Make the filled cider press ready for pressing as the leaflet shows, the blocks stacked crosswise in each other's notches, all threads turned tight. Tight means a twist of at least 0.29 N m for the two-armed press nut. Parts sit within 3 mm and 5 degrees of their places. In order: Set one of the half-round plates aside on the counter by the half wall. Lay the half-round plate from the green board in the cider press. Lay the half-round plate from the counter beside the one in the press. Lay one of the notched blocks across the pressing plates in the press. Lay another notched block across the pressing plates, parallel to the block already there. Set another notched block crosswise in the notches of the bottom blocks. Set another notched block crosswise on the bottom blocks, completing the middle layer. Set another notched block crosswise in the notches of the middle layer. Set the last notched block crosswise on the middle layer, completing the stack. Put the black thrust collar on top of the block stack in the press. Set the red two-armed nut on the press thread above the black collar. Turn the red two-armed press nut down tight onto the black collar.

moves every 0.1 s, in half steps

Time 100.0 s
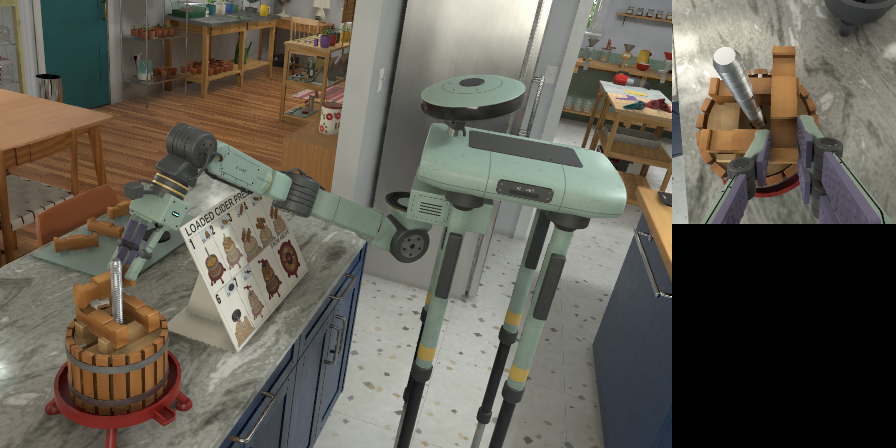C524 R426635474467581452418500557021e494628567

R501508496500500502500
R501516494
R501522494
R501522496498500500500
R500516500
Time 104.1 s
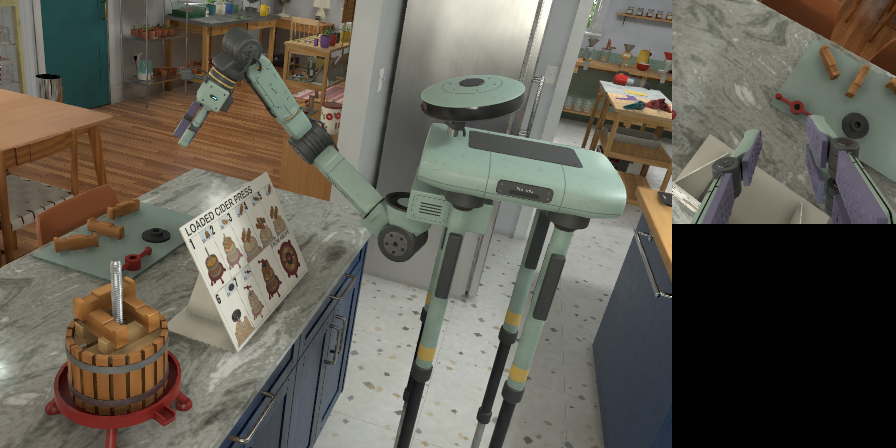C524 R425606582452587489478500598039e498616636

R474558591502522502500
R467564587502522502500
R460568581499522504500e503548552
R455570574499522506500e502550546
R453572565501522506500e502546537
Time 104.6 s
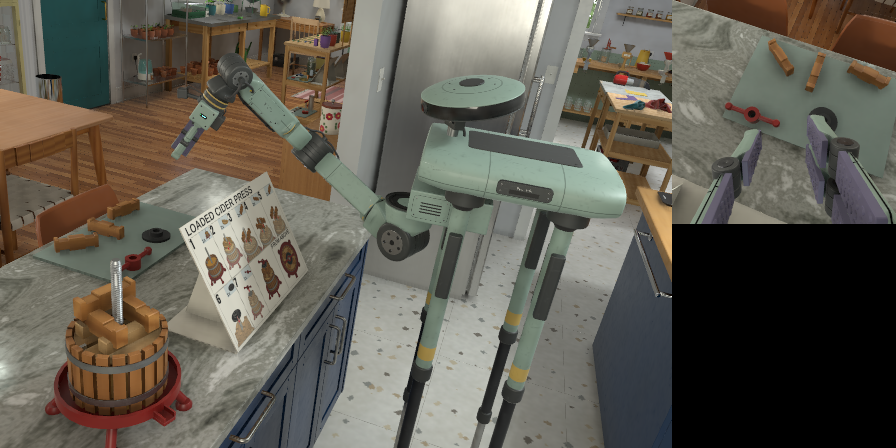C524 R416623605448585499499500600039e500629651

R448576560501520506500e499546531
R441578553501520506500
R437580546501520506500
R432580538503518507500
R428580529503516507500
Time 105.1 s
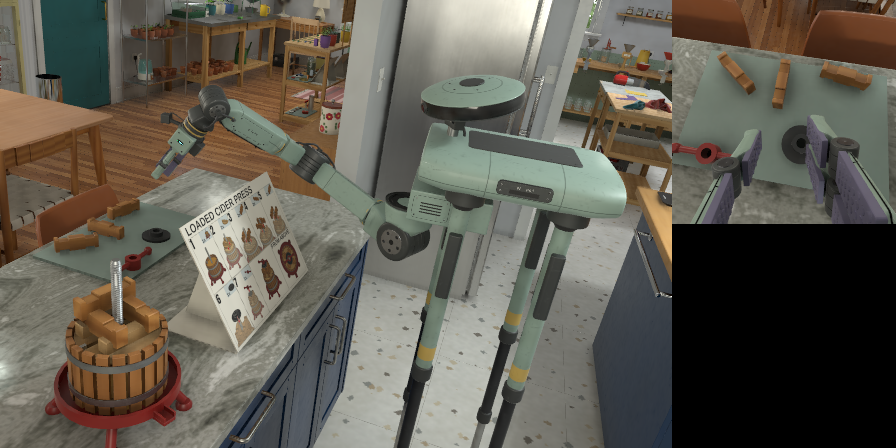C524 R400645619444582510517500599039e499640656

R427578517501516506500
R425580508501516506500
R424580500501514504500
R428578494501512504500
R437576490502508502500
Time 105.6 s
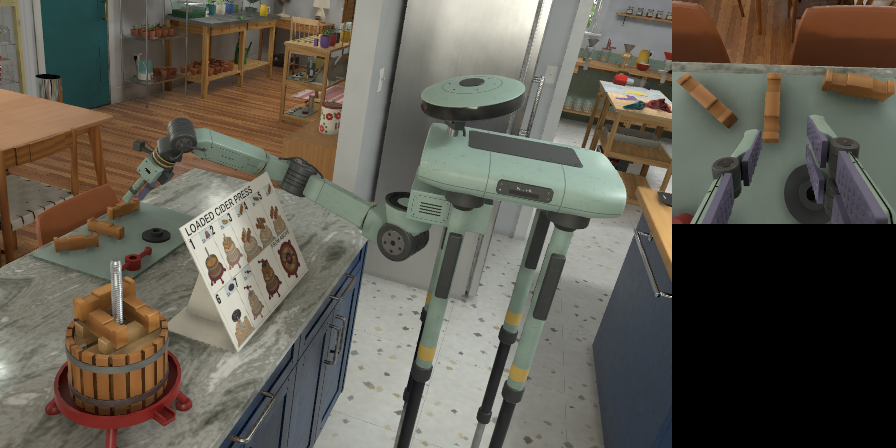C524 R380666621443580518530500595039e490649647

R449570491
R467554493500502502500
R481540494
R491520496
R498508498
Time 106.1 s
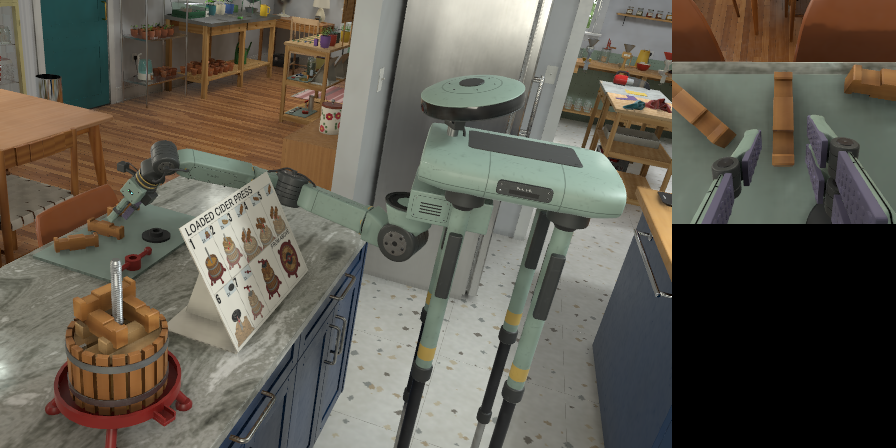C524 R371680620443580519533500595039e486654641

hold
hold
R500510500
R500522498
R500534500
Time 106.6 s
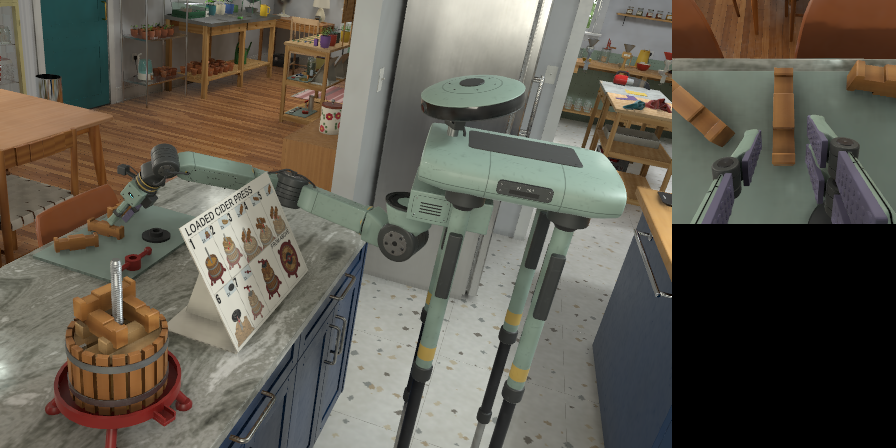C524 R371682619443580519532500595039e487656642

R500538500
R502534500
R500522500e500520502
R500512500
hold
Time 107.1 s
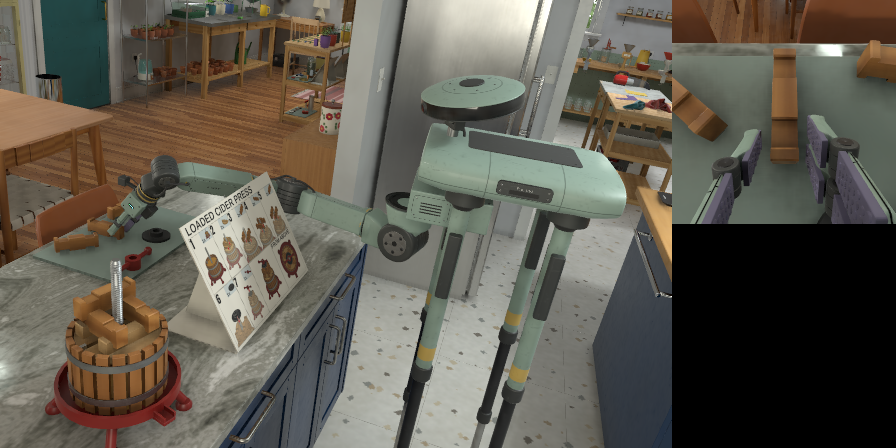C524 R372689619443580519532500595039e487661643

hold
R500498500500500500462
hold
hold
hold
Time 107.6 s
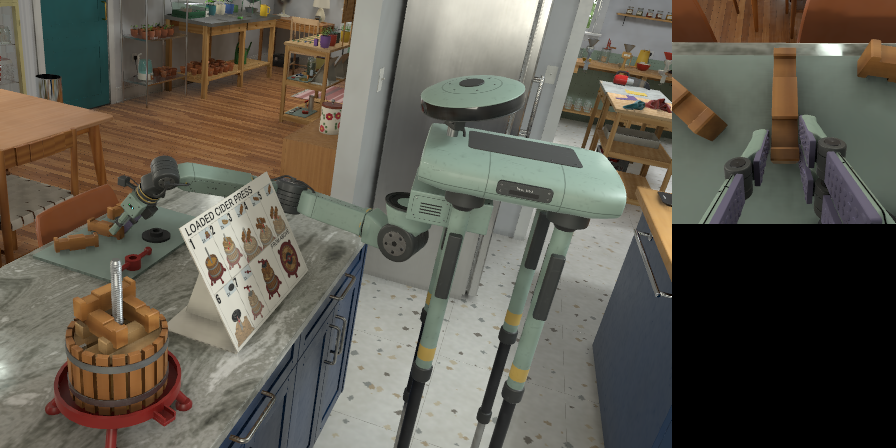C524 R371689619443580519532500595022e487661643

hold
hold
hold
hold
hold
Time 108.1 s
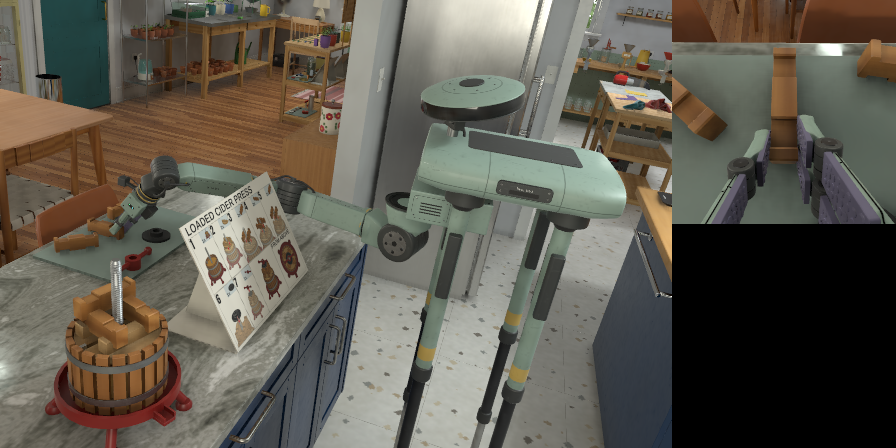C524 R371689619443580519532500595021e487661643

hold
R500476500
R502452500
R506434501500498500500
R510430502502496500500
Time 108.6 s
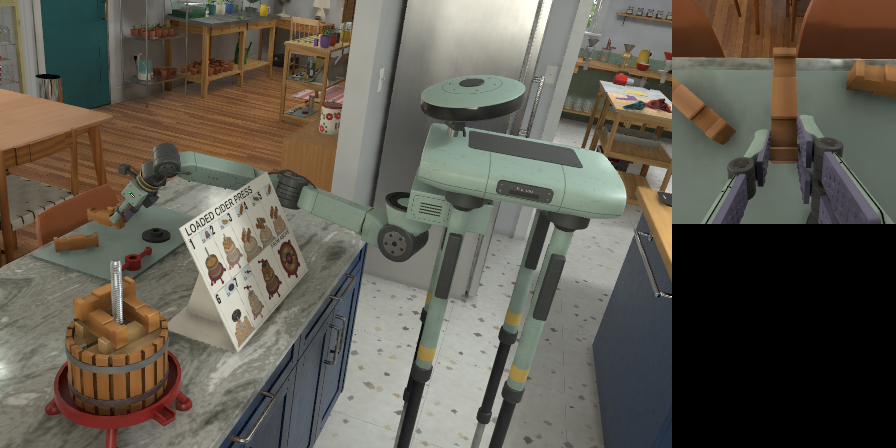C524 R372679619443580519531500595021e487656643

R529422506500492500500
R549416509500488500500
R563414510500484498500
R571414503498482498500
R573416493499480496500
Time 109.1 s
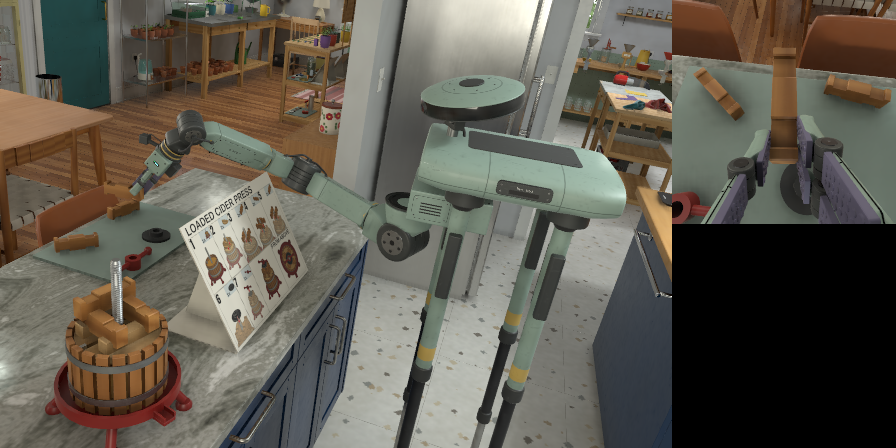C524 R387656621441580511519500598021e494647652

R573418485499480496500
R573418473499478496500
R574422463499478496500
R569430454501478494500e510470500
R568432441501478494500e504470491
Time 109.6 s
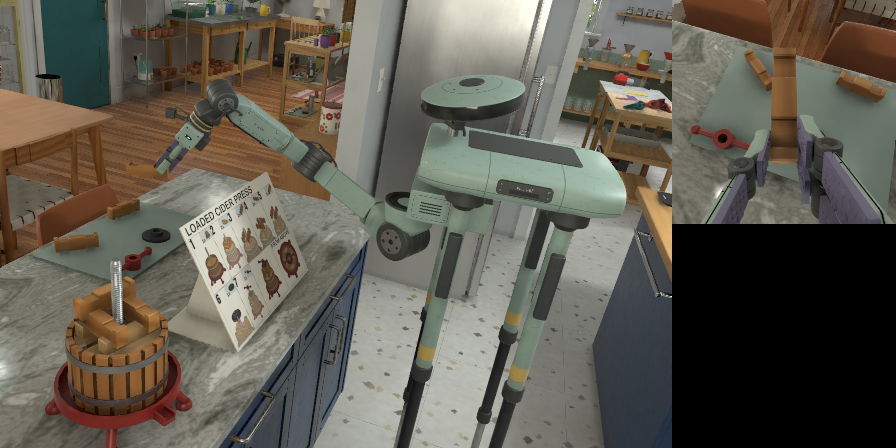C524 R407636612443582500499500600021e500638657

R564438434499478494500
R563440428499476496500
R562442423501476496500
R561444419501476496500
R558446414501478496500
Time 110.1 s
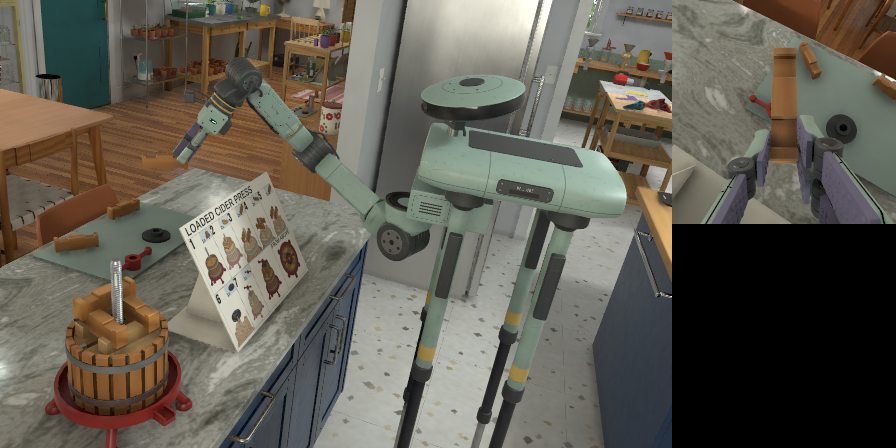C524 R423620592447584488478500597021e500629652

R553450415501478496500
R552452411500476498500
R553454409498476498500e486474450
R551456409498478498500
R549460406500478500500
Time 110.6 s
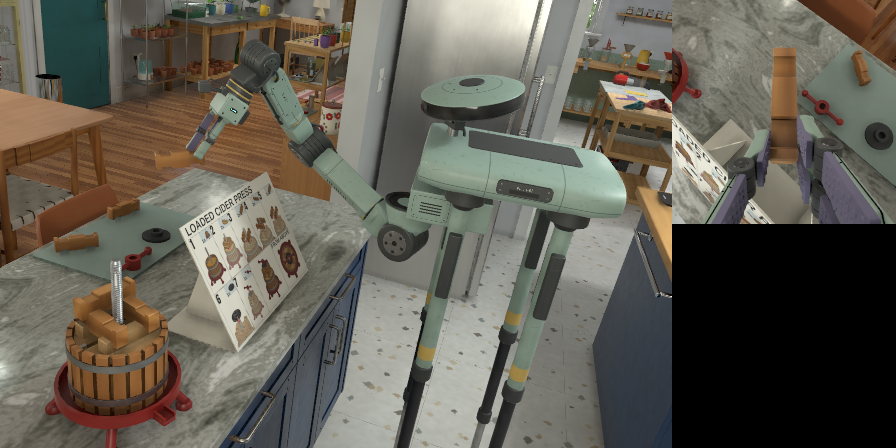C524 R437607568453585478458500591021e498620639

R547462406500480502500
R546464404498480500500
R544466401498480502500
R540472400500480502500e494480433
R539478398497482503500e493484429
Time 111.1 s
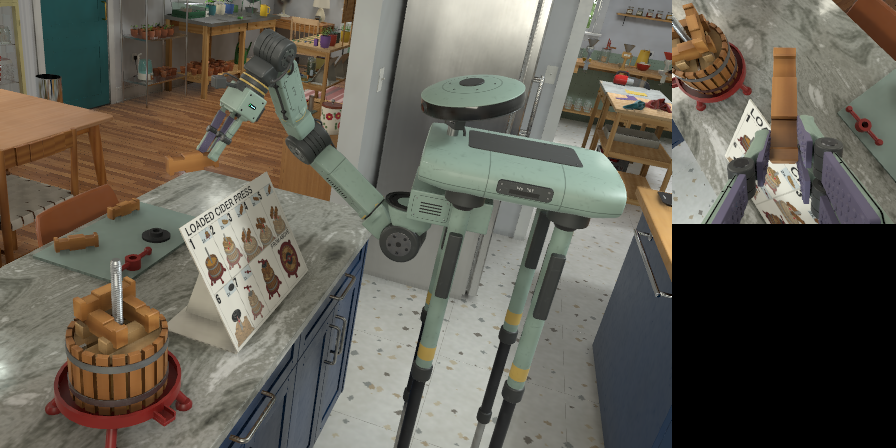C524 R449598541457585469442500581021e497612622

R536484393497482503500
R532492390497482503500
R530500392497484503500e493500427
R526510391495484503500e491508428
R520520390495484503500e495510431
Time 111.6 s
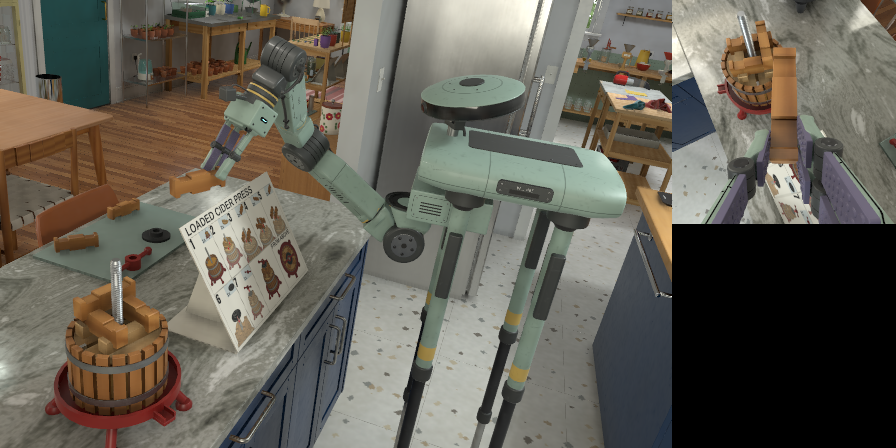C524 R457599512460583461430500571021e496610602

R513528392495486503500e494516433
R509534395495488503500e488532426
R499544400497488503500e487538428
R489552401497488503500e492536435
R477558407495490503500
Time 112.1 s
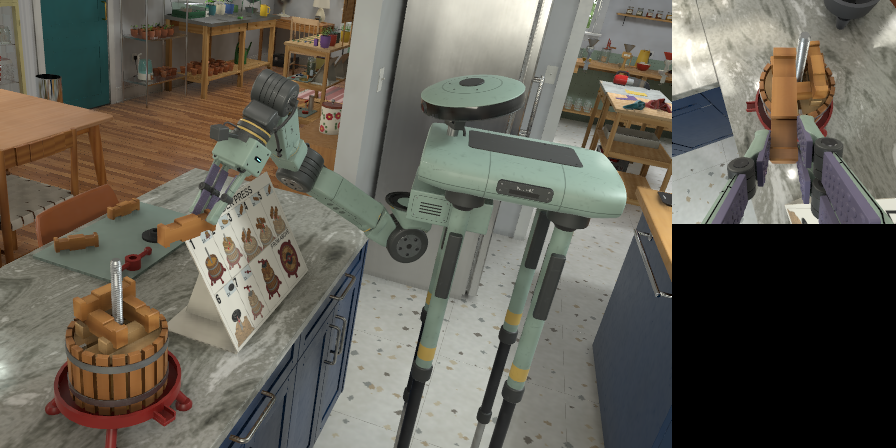C524 R458610484463581455422500563021e494617582

R467560417495490503500
R451566426498490502500
R440570436498492502500
R441566450498494502500
R445560463498496502500
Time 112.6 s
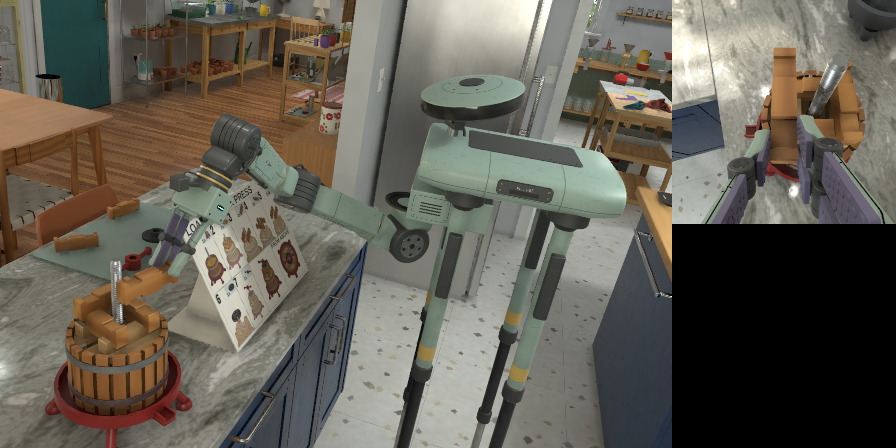C524 R445627466467580451418500557021e494626568

R460548479
R473538490
R486522497
hold
hold
hold
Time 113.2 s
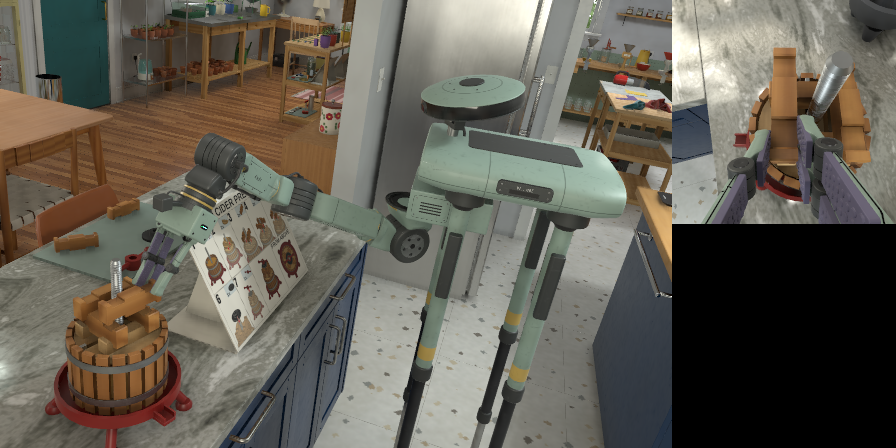C524 R440634464466580450417500556021e493630566

hold
R500500502
hold
R500500502
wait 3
R498508500
R496518499
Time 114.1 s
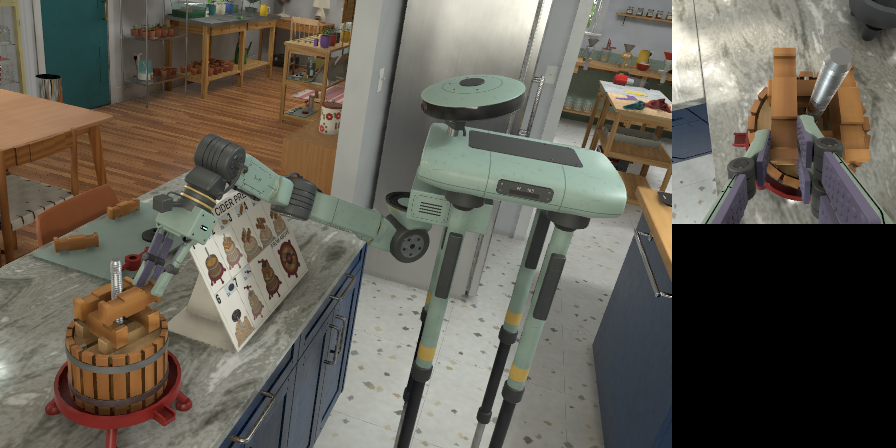C524 R440635464466580450417500556021e493631566

R494524499
R496522499
R500518498
R502512500
R500508500
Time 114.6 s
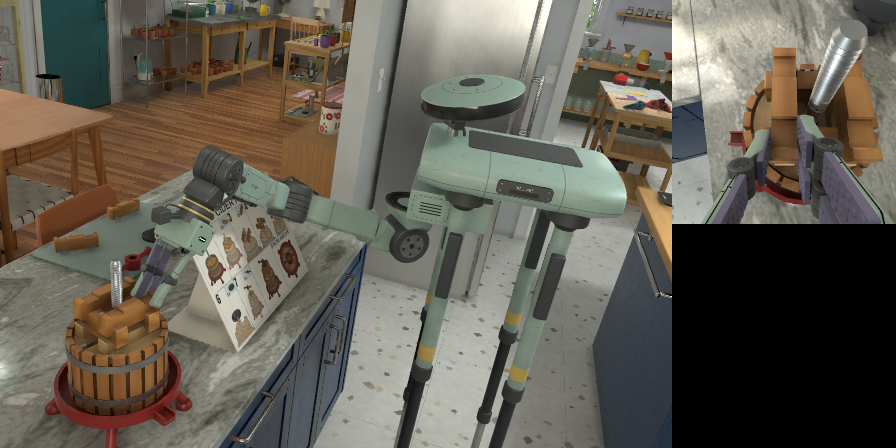C524 R439640464466580450417500556021e490634568

hold
hold
R500502500500500500510
hold
hold
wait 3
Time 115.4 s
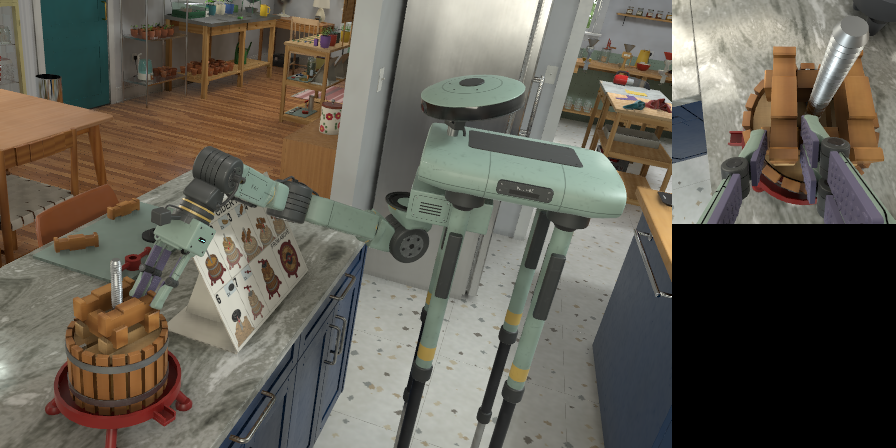C524 R439641464466580450417500556032e490634569

hold
hold
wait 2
R505480507
R509460516
R509450523500502500500
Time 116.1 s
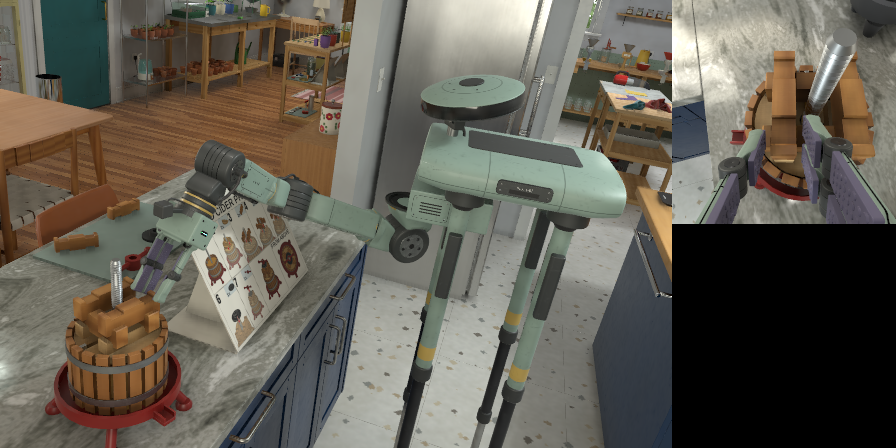C524 R440636466466580450417500556031e491632569

R503454525500504500500
R484462537500508500500
R462468553500510500500
R443470572502514498500
R435472582502518498500
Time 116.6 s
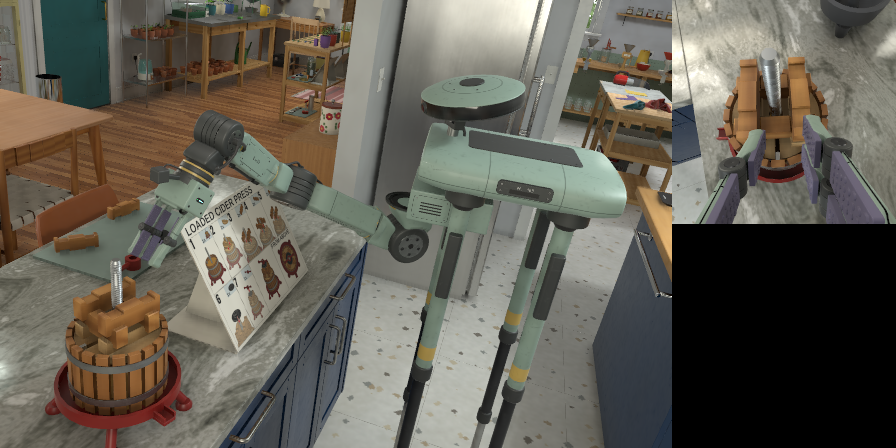C524 R433626478463580453422500563032e492626574

R440474585503520497500
R443476592505522497500
R450472600505524497500
R457474601505524495500
R467474603506524493500e502484529
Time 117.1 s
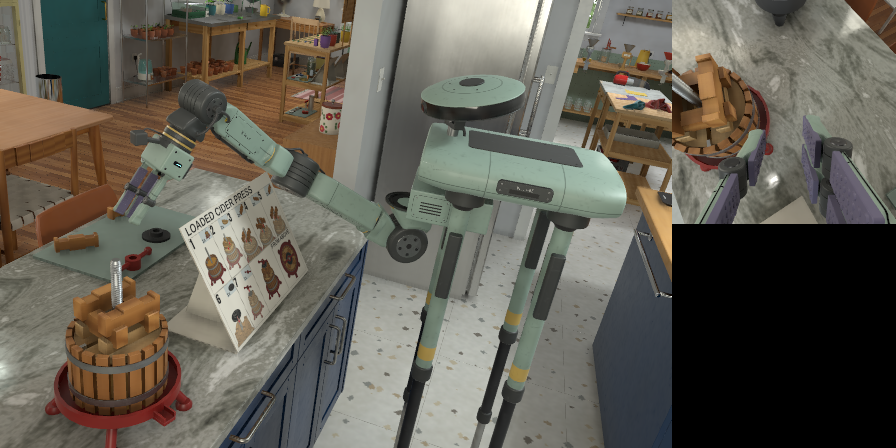C524 R419619503457583464437501577032e492620583

R473474605506524493500
R479474606506524493500
R487472608506524493500
R491474607506524493500
R493474607504526493500
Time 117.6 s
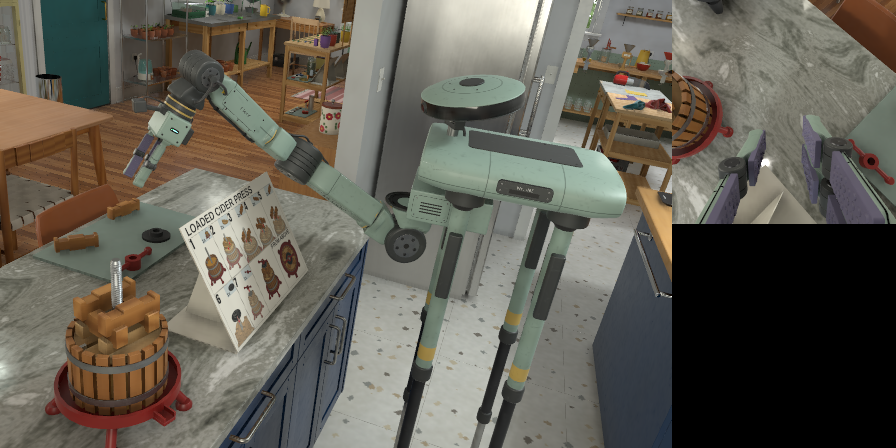C524 R414612532456587478455500589031e493615593

R495476607503526495500
R498476610503526495540
R499480608503524495540
R499484608501524496540
R500488613500524498540
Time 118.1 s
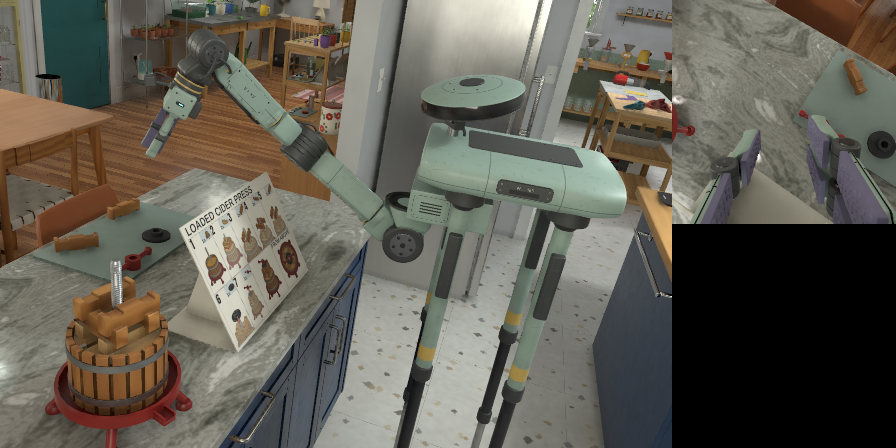C524 R413606562456589489477501597044e495611607

R498492612500524498540
R498498612502524500540e507506563
R496506612502524502540e505514571
R493518609502522502540
R489526608501522504540
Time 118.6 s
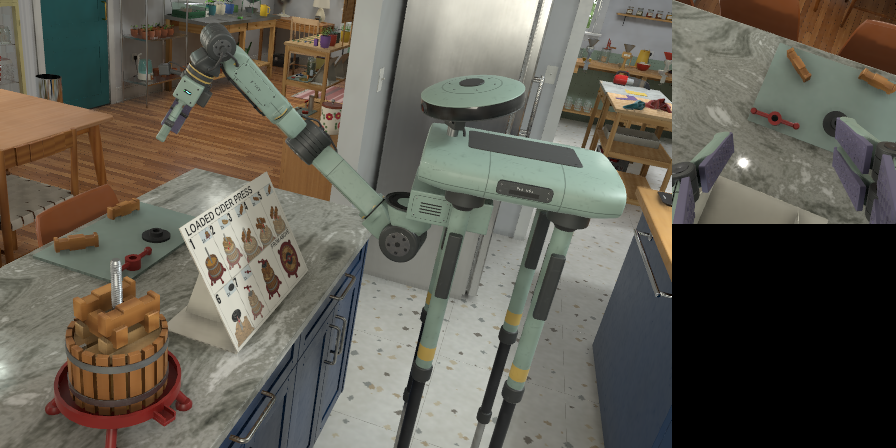C524 R412606592454589500499500600088e497613626

R482538602501522506532
R475548597501520506500
R469558587501520506500
R462564582500520508500
R457568577502518511500
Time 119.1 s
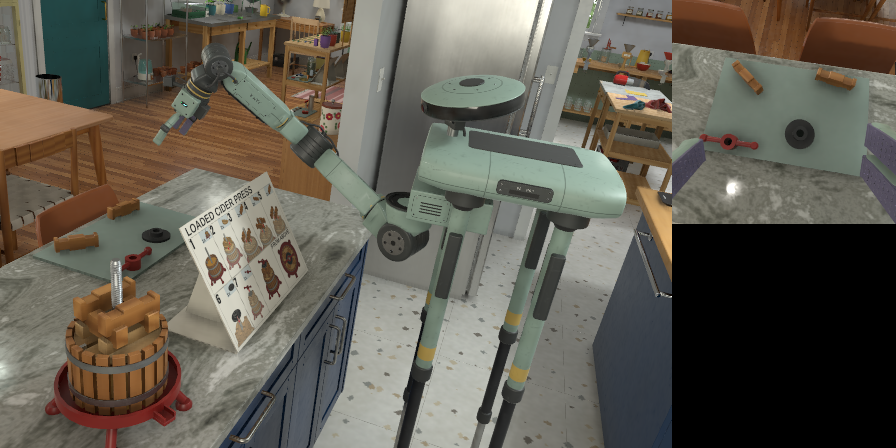C524 R405620617449586509519500598120e499623645

R454570570504516511500
R449572565504516511500
R446576562502516511500e493550525
R446576558502514509500e490550518
R444576557504514509500e489548512
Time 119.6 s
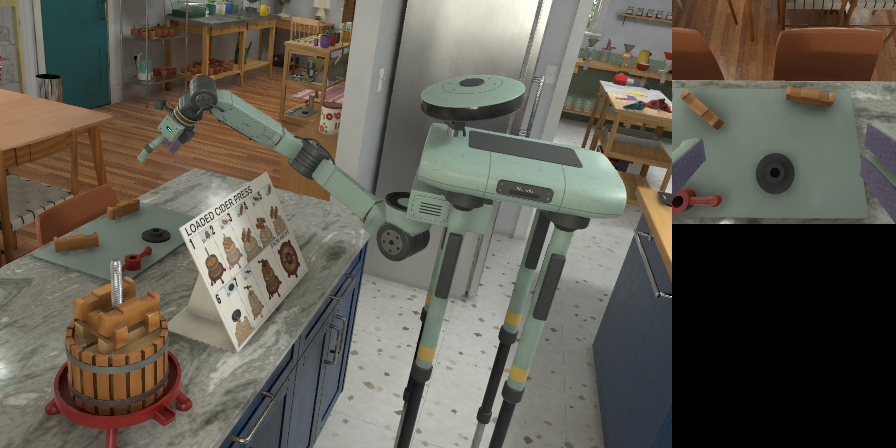C524 R391640635444580519533500594120e498635653

R443574555504514509500
R441578553504512509500
R442578549504512509500
R440580548503510507500
R441580546503510505500
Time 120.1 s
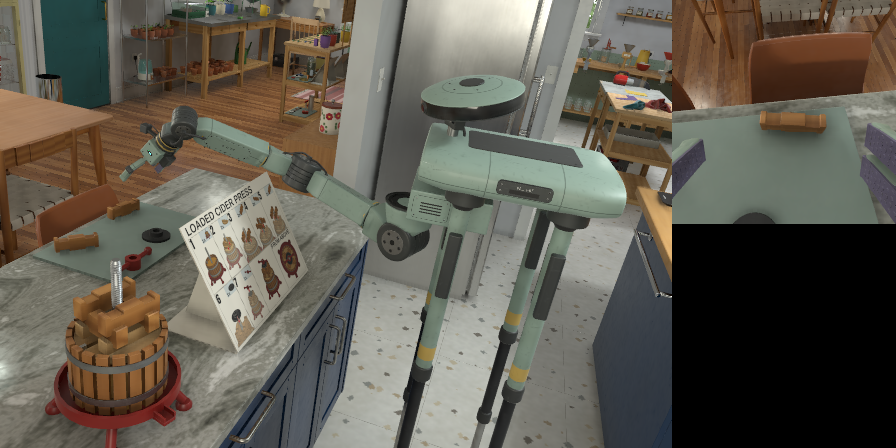C524 R375661649441576528543500590120e493646651

R443580545503508505500
R448578540501506504500
R456570531
R471554520
R483538511
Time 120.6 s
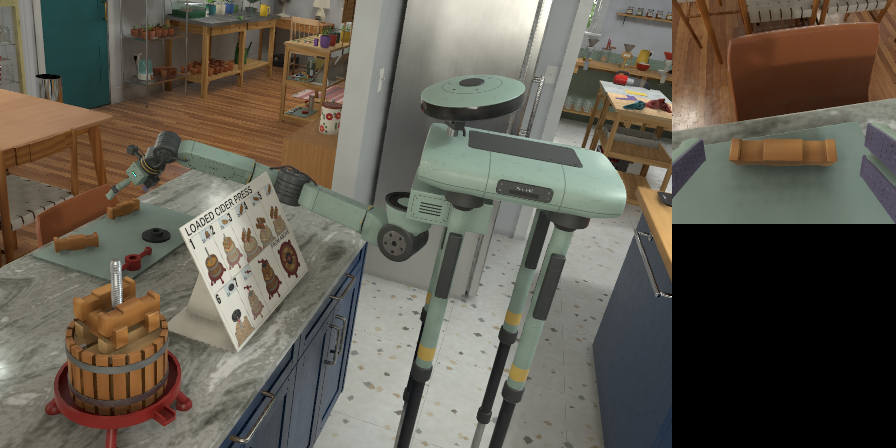C524 R363680659441575531547500588120e487654643

R493522505
R498506502
hold
hold
hold
hold
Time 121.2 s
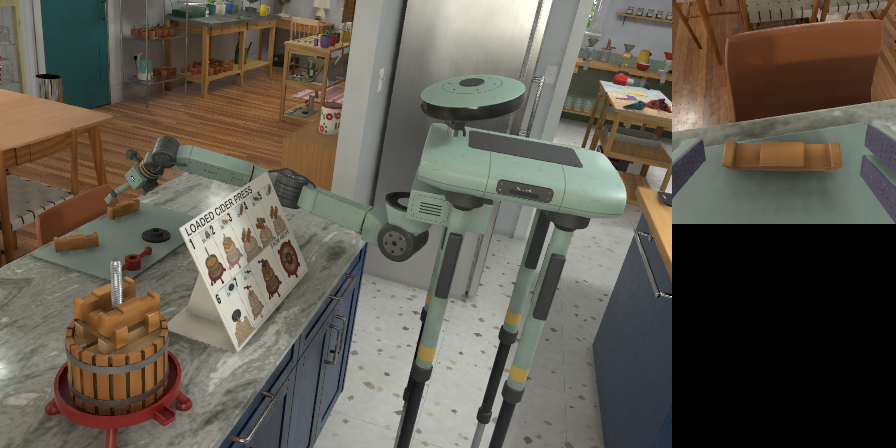C524 R362683659441574532547500588120e487656643

R500512498500502500500
R500524498
R498536500
R498538500
R500534500
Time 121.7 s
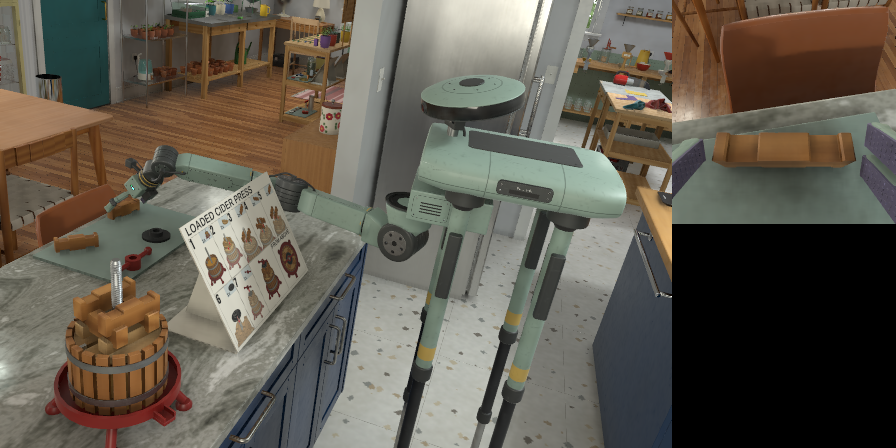C524 R362691659441574532548500588120e487659643

R500524500
R502514500
R500504498
hold
R500498498500500500460
